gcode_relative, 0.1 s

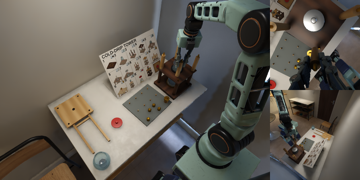R 401 -217 291, 1 0 -100, -66 -75 0, 21. Base. Camera 79 401 914, 45 -41 -80, -67 -75 1

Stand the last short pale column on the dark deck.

G91 G1 X-0.6 Y-3.1 Z-4.6 A0.0 B0.0 C0.0 S10.7
